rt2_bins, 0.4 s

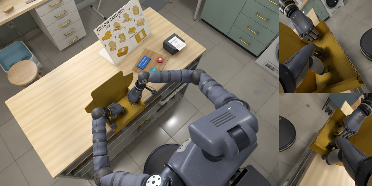R 514 -45 890, 2 -18 -98, -3 98 -18, 3, tips 15 37 123, 19 55 123, 5 56 122, -12 57 120, -27 58 109. L 524 112 878, 1 3 -100, -6 100 3, 36, tips 15 -21 125, 21 -72 126, 3 -73 125, -12 -73 122, -27 -75 109. Base. Camera 124 260 2025, 34 -28 -90, -66 -75 -1

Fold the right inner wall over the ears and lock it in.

0 128 128 132 136 129 128 255 126 113 138 128 135 131 128 131 129 128 128 128 128 128 128 128 128 128 128 128 128 141 128 128 128 128 128 128 128 128 128 128 128 128 128 128 128 128 128 128
